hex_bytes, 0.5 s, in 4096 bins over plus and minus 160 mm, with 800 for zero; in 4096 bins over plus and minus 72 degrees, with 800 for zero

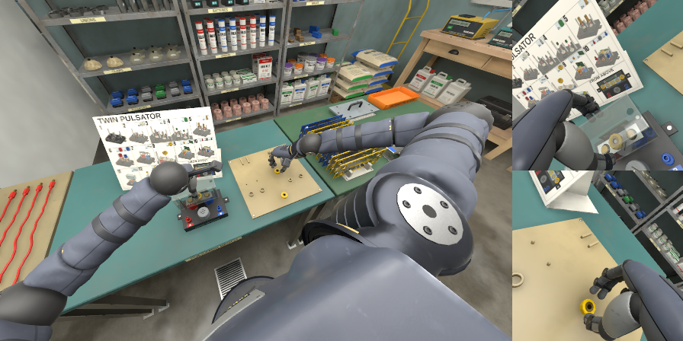R 96 576 483, 0 100 0, -70 0 71, 28, tips 15 25 124, 24 69 126, 7 68 125, -10 40 66, -21 39 59. L -211 486 319, -1 100 1, 39 1 -92, 54, tips 15 -11 124, 24 -80 126, 6 -80 125, -10 -42 56, -22 -42 51. Base. Head -39 51. Camera 616, 0 78 63, 100 0 0

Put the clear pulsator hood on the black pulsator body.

800800800800800800B3E8008008008008008008008008008008008008008008008037F887B800800800966800800800800800800800800800800800800800800800800800800800800
